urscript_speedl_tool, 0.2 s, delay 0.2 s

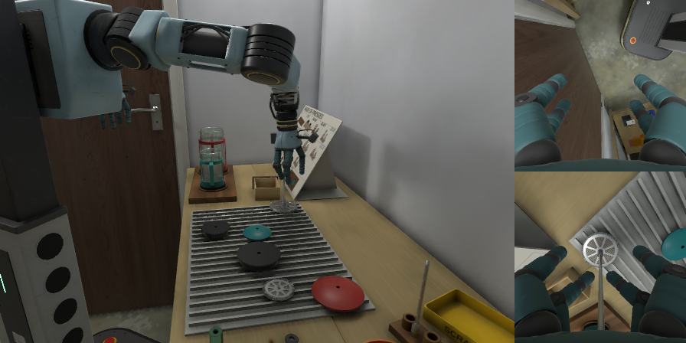R 94 314 915, 6 100 -4, -51 0 -86, 78, tips 19 -47 131, 19 47 131, -19 16 131, -19 -16 131. L -513 202 1178, 0 100 0, -17 0 -99, 80, tips 19 48 131, 19 -48 131, -19 -48 131, -19 48 131. Base. Camera 1201, 0 32 95, 100 1 0

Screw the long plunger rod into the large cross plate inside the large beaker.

speedl(in_tool([-0.007, -0.036, -0.001, 0.16, 0.03, -2.11]), a=5) # right
rq_move(76) # right
set_thumb([0.000, 0.000, 0.000]) # right
set_index([0.000, 0.000, 0.000]) # right
set_middle([0.000, 0.000, 0.000]) # right
set_ring([0.000, 0.000, 0.000]) # right
speedl(in_tool([0.000, 0.000, 0.000, 0.00, 0.00, 0.00]), a=5) # left
rq_move(71) # left
set_thumb([0.000, 0.000, 0.000]) # left
set_index([0.000, 0.000, 0.000]) # left
set_middle([0.000, 0.000, 0.000]) # left
set_ring([0.000, 0.000, 0.000]) # left
set_base([0.000, 0.000, 0.00])
